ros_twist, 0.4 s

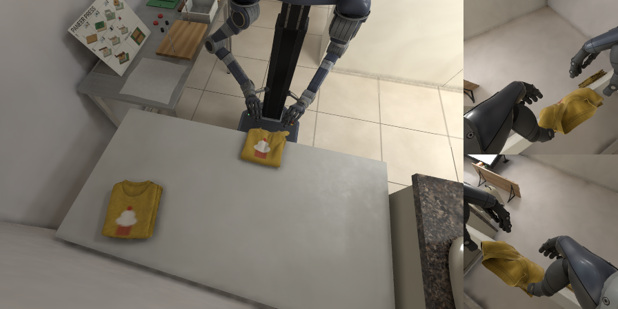R 354 -67 31, 83 34 -44, 41 16 90, 70, tips 15 4 125, 21 90 126, 4 89 125, -13 90 122, -27 90 109. L 353 74 31, 84 -33 -43, -40 16 -90, 70, tips 15 -4 125, 21 -89 126, 4 -89 126, -13 -90 122, -28 -91 109. Base. Camera 1023 -11 943, -42 -13 -90, -25 97 -3

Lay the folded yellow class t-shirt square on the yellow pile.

right_twist: {linear: {x: 0.010, y: 0.000, z: -0.037}, angular: {x: 0.11, y: -0.31, z: -0.06}}
right_gripper: {position: 0.086}
right_thumb: {thumb_x: 0.000, thumb_y: -0.016, thumb_z: 0.000}
right_index: {index_x: 0.000, index_y: 0.016, index_z: 0.000}
right_middle: {middle_x: 0.000, middle_y: 0.016, middle_z: 0.000}
right_ring: {ring_x: 0.000, ring_y: 0.016, ring_z: 0.000}
right_little: {little_x: -0.002, little_y: 0.013, little_z: -0.006}
left_twist: {linear: {x: 0.009, y: 0.000, z: -0.037}, angular: {x: -0.12, y: -0.30, z: 0.04}}
left_gripper: {position: 0.085}
left_thumb: {thumb_x: 0.000, thumb_y: 0.015, thumb_z: 0.000}
left_index: {index_x: 0.000, index_y: -0.016, index_z: 0.000}
left_middle: {middle_x: 0.000, middle_y: -0.015, middle_z: 0.000}
left_ring: {ring_x: 0.000, ring_y: -0.016, ring_z: 0.001}
left_little: {little_x: 0.000, little_y: -0.018, little_z: -0.007}
cmd_vel: {linear: {x: 0.000, y: 0.000}, angular: {z: 0.000}}
